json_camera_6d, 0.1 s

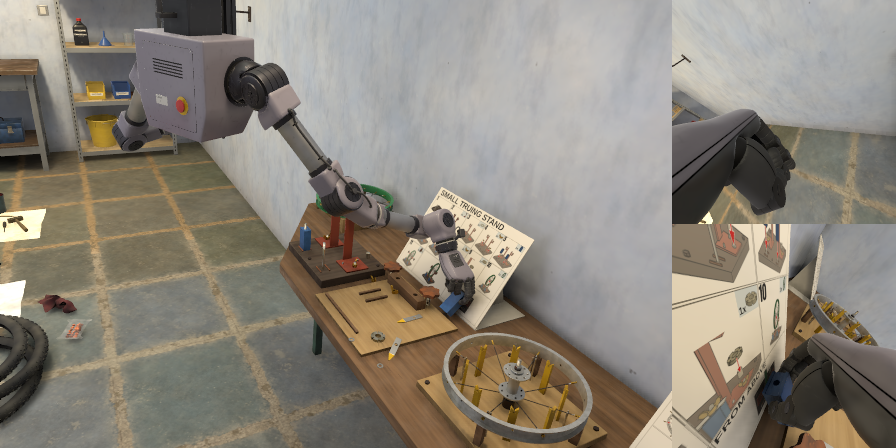R 360 210 1507, -1 89 45, 46 40 -79, 30, tips 15 24 124, 23 70 125, 5 70 125, -11 40 62, -27 38 56. L -462 -359 2083, -6 90 43, -28 40 -88, 0, tips 21 -44 81, 20 -47 125, 5 -44 74, -11 -40 66, -27 -38 60. Base. Camera 871, 6 -90 -42
{"right": {"position": [0.360, 0.210, 1.507], "rotation": [0.886, -0.199, 0.420, 0.464, 0.404, -0.788], "gripper": 0.030, "thumb": [0.015, 0.024, 0.124], "index": [0.023, 0.070, 0.125], "middle": [0.005, 0.070, 0.125], "ring": [-0.011, 0.040, 0.062], "little": [-0.027, 0.038, 0.056]}, "left": {"position": [-0.462, -0.359, 2.083], "rotation": [0.960, 0.167, -0.226, -0.276, 0.397, -0.875], "gripper": 0.000, "thumb": [0.021, -0.044, 0.081], "index": [0.020, -0.047, 0.125], "middle": [0.005, -0.044, 0.074], "ring": [-0.011, -0.040, 0.066], "little": [-0.027, -0.038, 0.060]}, "base": [0.000, 0.000, 0.000]}

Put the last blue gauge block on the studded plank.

{"right": {"position": [0.361, 0.196, 1.493], "rotation": [0.885, -0.198, 0.421, 0.465, 0.405, -0.788], "gripper": 0.016, "thumb": [0.017, 0.049, 0.116], "index": [0.022, 0.058, 0.122], "middle": [0.005, 0.056, 0.120], "ring": [-0.011, 0.041, 0.059], "little": [-0.027, 0.038, 0.054]}, "left": {"position": [-0.462, -0.358, 2.082], "rotation": [0.960, 0.167, -0.226, -0.276, 0.397, -0.875], "gripper": 0.000, "thumb": [0.021, -0.044, 0.081], "index": [0.020, -0.048, 0.125], "middle": [0.005, -0.043, 0.075], "ring": [-0.011, -0.040, 0.066], "little": [-0.027, -0.037, 0.060]}, "base": [0.000, 0.000, 0.000]}
